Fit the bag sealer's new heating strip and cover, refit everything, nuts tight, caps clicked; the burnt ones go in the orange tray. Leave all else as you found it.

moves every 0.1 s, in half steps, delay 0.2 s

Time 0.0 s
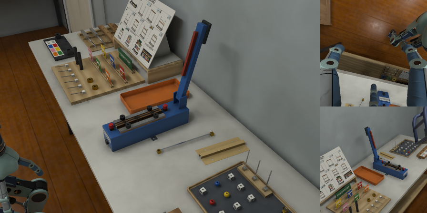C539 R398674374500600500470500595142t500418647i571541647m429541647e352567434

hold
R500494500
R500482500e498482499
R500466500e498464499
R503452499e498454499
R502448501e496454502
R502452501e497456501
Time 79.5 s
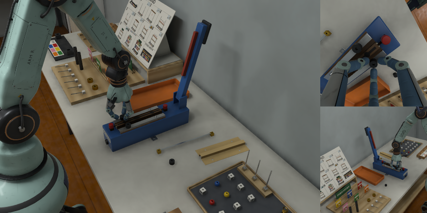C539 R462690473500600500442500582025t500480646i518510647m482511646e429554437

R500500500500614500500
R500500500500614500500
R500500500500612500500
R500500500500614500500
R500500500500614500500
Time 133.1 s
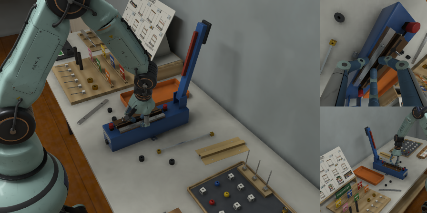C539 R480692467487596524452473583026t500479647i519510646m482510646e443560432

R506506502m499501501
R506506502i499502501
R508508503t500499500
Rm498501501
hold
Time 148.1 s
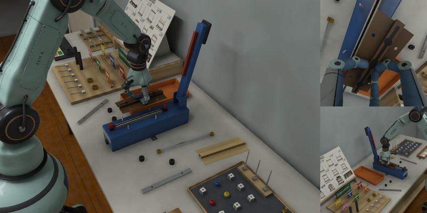C539 R480684497500600500451501587012t500479632i508507631m493507631e438564450

R511516619502504501500
R509532613
R508556595
R507572571503502499500
R504566539
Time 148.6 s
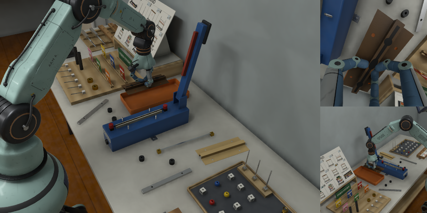C539 R483689529499600499453501588012t500479632i508507631m493507631e442583469

R503550514
R502528501
R501510498501500498500
hold
hold
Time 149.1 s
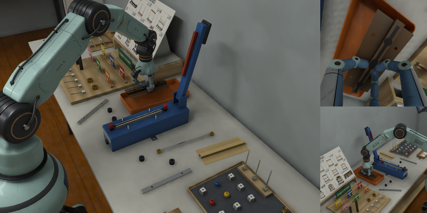C539 R483702536500600500454500589012t500479632i508507631m493507631e444592474

R499512497502502501500
R499524497
R499536497501502503500
R501538498
R500534500
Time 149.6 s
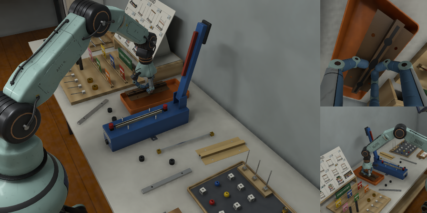C539 R483706536499600501455499589012t500479632i508507631m493507631e445594475

R500526500
R500516500
hold
hold
hold
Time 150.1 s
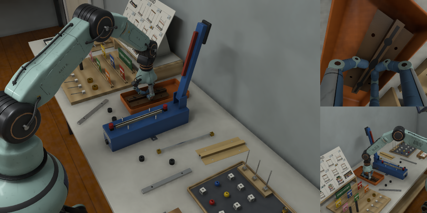C539 R483713535499600501455499589012t500479632i508507631m493507631e447597476

R500502500
R500506500
R500508500m503494497
R500508500
R500508500
R500508500
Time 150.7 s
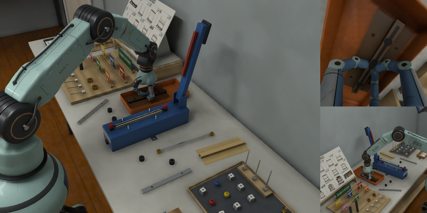C539 R483714535499600501455499589012t500479632i508507631m493507631e447598477

R500500500
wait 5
Rt500505498i498497498m502496498
Rt500501499i499499499m501499499
Rt500499500i501501500m499501500
Rt500496500i503502500m497502500
Rt500495500i506503500m494503500
Rt500493501i511504501m487505501
Rt500499500m489503501
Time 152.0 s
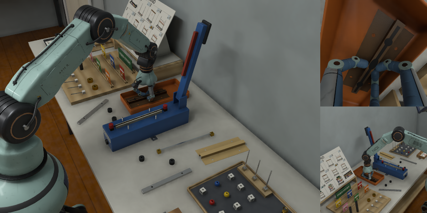C539 R483715535499600501455499589016t500477632i510509631m492509631e447598477

Rt500502500i506502502
Ri503500501m497500501
Rt500502500
Rt500501500
hold
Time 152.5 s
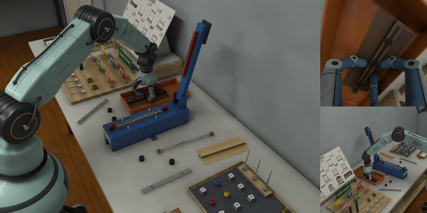C539 R483715535499600501455499589031t500476633i520511632m480512632e447598477

hold
R500482500
R498464499500502500500t500501500i499500500
R499444497500514500500i500500501
R503430492500530500500i499500500m501499500
R510414478499550502500
R518410459499564502500
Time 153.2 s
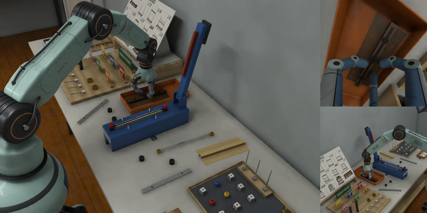C539 R483706535499600501462499592030t500477633i520512633m480512632e445591474

R529424437497572501500t500503499i496497498m504498498
R537442421497578501500t500500499i500499500m500499500
R542466410497582501500t500503499i496497498m504497498
R544484404497584501500t500500501i501501501m499501501
R545496402498580499500t500500501m499501501
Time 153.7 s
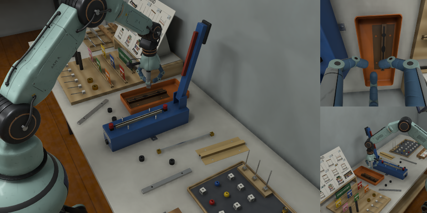C539 R489687522499600501517499599025t500479632i518510632m482510632e444578463

R547502404498574499500
R543510409499564502500
R537516421500550500500
R523524448498532499500
R510528475498516499500
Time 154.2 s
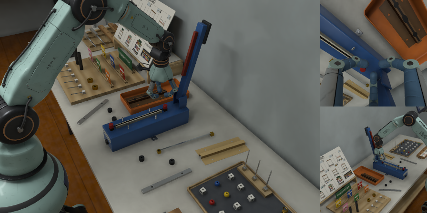C539 R502686494499600501581500559027t500479633i518511633m482511632e449571448

R505530493498506499500
R501528498t500505500i496497500m504498500
R500516500
R500506500t500505500i496497500m504497500
Rt500504500i495498500m504497500
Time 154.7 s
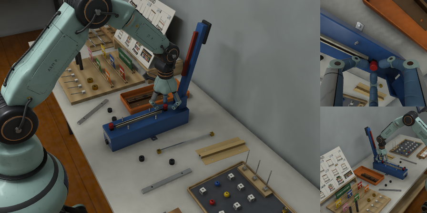C539 R504693489500600500587500549023t500481633i517510633m483510633e452573449

Rt500504500i495498500m504497500
Rt500499500i498499500m505498500
Rt500503497i495497496m506497496
Rt500507494i489494491m511494491
Rt500510493i487492489m513493489
Ri487493490
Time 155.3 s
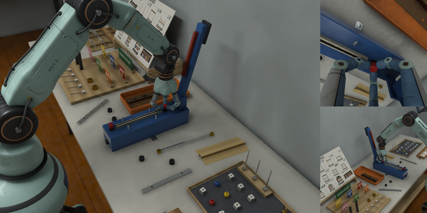C539 R504694489500600500587500550014t500485632i513507633m487507633e452574449

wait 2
R500496500i487492490m513493490
R500492500
R499488502t500510494i486492489m514492489
R499486502
R500482500m514492488
R498490499
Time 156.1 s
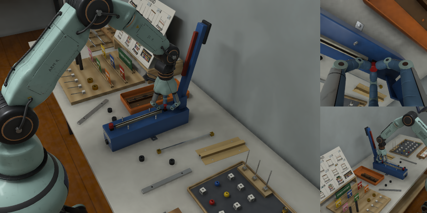C539 R504692489500600500587500550012t500486632i512507632m488507632e451573448

R500492500
R500492500
R500494500
hold
hold
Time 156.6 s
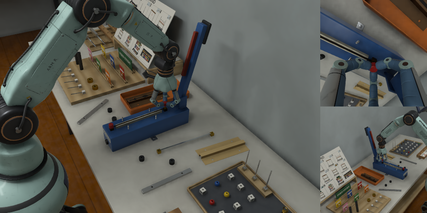C539 R504690489500600500587499550012t500486632i512507632m488507632e450572448

R495490487t500508495i487493490m513492490
R487480469t500506496i490494492m510494492
R478480441t500505497i491495494m509495494
R467486417t500504497i493496494m507496494
R463490402t500504498i493497495m506496495
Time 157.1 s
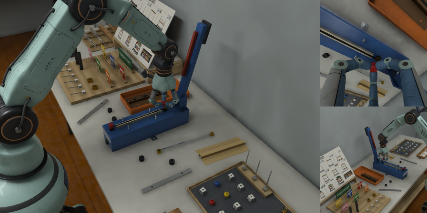C539 R502687482501600500587499550012t500486632i512506632m488507632e447567443

R459494397499500502500t500503498i494497496m506497496
R458498396i495497497m505497497
R459500397
R460502395
R459506394m505498497
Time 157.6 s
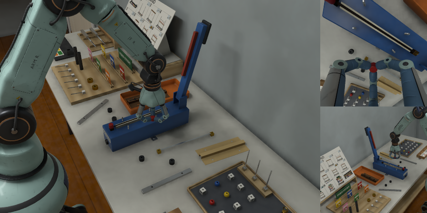C539 R490685455500600501587500550013t500485632i513506632m487506632e438556430

R459514397t500503499i496498497
R461526401
R466548411
R470568424m504497497
R480584445
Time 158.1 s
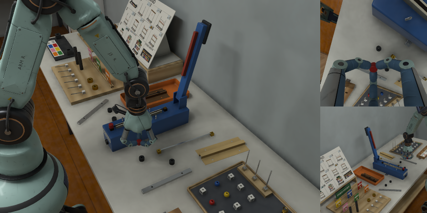C539 R479691428500600501587500550013t500485632i513507632m487507632e436553421

R486592464
R492578483
R497558493
R500540500
R500530500t500502498i497498498m503498498
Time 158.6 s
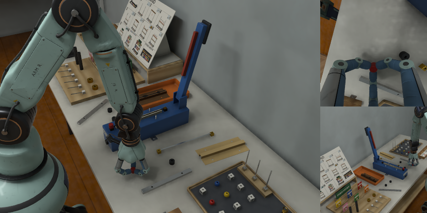C539 R476712419499600500587501550013t500485632i513507632m487506632e454565421

R500516500t500501499i499499499m501499499
Rt500499500i501501500m499501500
Rt500496501i503502500m497502500
Rt500494501i504503500m496502500
Rt500493500i506503500m494503500
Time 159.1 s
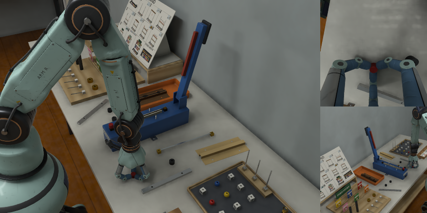C539 R475716419500600500587500550017t500483632i514508632m486507632e457568421

Rt500496500i504503501m496503501
Rt500499500
hold
hold
R500480500
R499458502
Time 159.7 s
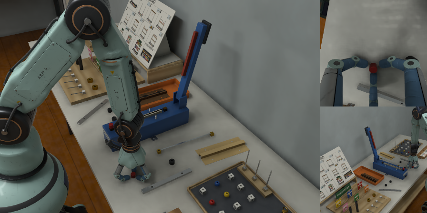C539 R476716419500600500587500550028t500478632i519511632m481511633e457568421

R498434503
R493418510
R483406525
R473406542i499500500m501500500
R462422566
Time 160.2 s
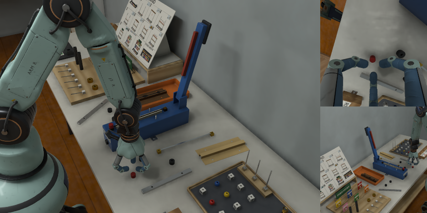C539 R475700421500600500587500550028t500478632i519511632m481511633e439555420

R451448585
R444474600
R441492603
R443506601
R449514591
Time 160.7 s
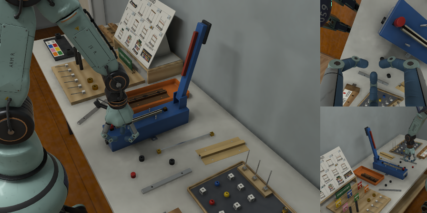C539 R463685442500600499587500550027t500478632i518511632m482511633e421548423

R464524567
R478532539
R490536518
R497530505t500505500i496497500m504497500
R500518500
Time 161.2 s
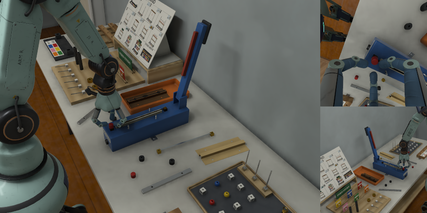C539 R453690459500600499587500550027t500478632i518511632m482511633e425551431

R500508500i496497500m504497500
Rt500504500i496497500m505498500
Ri496498500m505498500
Rt500501500i496498500m501500500
Rt500502498i495497496m506497496
